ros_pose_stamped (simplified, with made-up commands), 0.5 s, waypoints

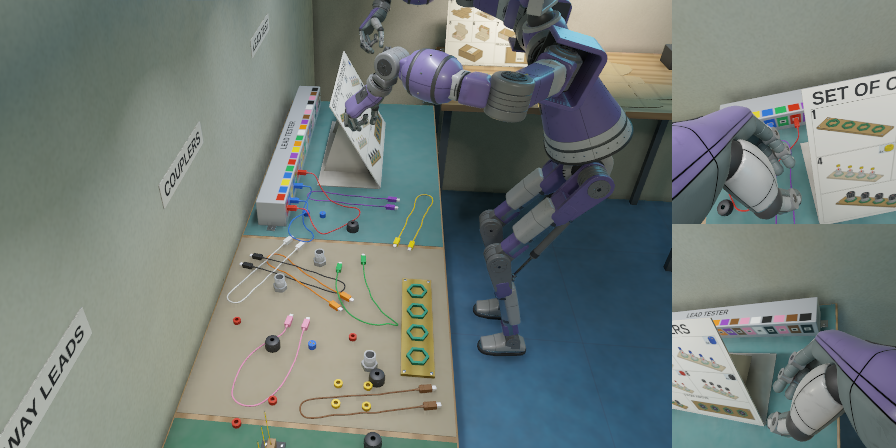R 553 -327 239, -34 71 -62, 87 -1 -49, 23, tips 15 28 125, 23 66 126, 6 66 126, -10 40 66. L 553 255 240, -19 -39 -90, -95 -16 27, 23, tips 15 -27 124, 24 -65 125, 6 -66 125, -10 -40 66. Base. Camera 481 1663 966, 9 -79 -60, -99 -10 -1
right_pose: {position: {x: 0.5529, y: -0.3272, z: 0.2392}, orientation: {x: -0.703, y: -0.561, z: -0.096, w: 0.426}}
right_gripper: {position: 0.0228}
right_thumb: {thumb_x: 0.0146, thumb_y: 0.0281, thumb_z: 0.1246}
right_index: {index_x: 0.0233, index_y: 0.0655, index_z: 0.1258}
right_middle: {middle_x: 0.0059, middle_y: 0.0662, middle_z: 0.1255}
right_ring: {ring_x: -0.0102, ring_y: 0.0404, ring_z: 0.0662}
left_pose: {position: {x: 0.5530, y: 0.2553, z: 0.2402}, orientation: {x: 0.760, y: -0.610, z: 0.049, w: 0.218}}
left_gripper: {position: 0.0233}
left_thumb: {thumb_x: 0.0153, thumb_y: -0.0274, thumb_z: 0.1241}
left_index: {index_x: 0.0240, index_y: -0.0654, index_z: 0.1253}
left_middle: {middle_x: 0.0064, middle_y: -0.0662, middle_z: 0.1253}
left_ring: {ring_x: -0.0099, ring_y: -0.0405, ring_z: 0.0657}
base: {forward: 0.0000, left: 0.0000, turn_left: 0.000}

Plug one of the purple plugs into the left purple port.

right_pose: {position: {x: 0.6130, y: -0.2574, z: 0.2079}, orientation: {x: -0.703, y: -0.561, z: -0.095, w: 0.426}}
right_gripper: {position: 0.0295}
right_thumb: {thumb_x: 0.0146, thumb_y: 0.0241, thumb_z: 0.1246}
right_index: {index_x: 0.0233, index_y: 0.0695, index_z: 0.1258}
right_middle: {middle_x: 0.0059, middle_y: 0.0692, middle_z: 0.1255}
left_pose: {position: {x: 0.6142, y: 0.2431, z: 0.1962}, orientation: {x: 0.703, y: -0.564, z: 0.092, w: 0.423}}
left_gripper: {position: 0.0294}
left_thumb: {thumb_x: 0.0153, thumb_y: -0.0244, thumb_z: 0.1241}
left_index: {index_x: 0.0240, index_y: -0.0694, index_z: 0.1253}
left_middle: {middle_x: 0.0064, middle_y: -0.0692, middle_z: 0.1253}
left_ring: {ring_x: -0.0104, ring_y: -0.0403, ring_z: 0.0658}
base: {forward: 0.0000, left: 0.0002, turn_left: 0.000}
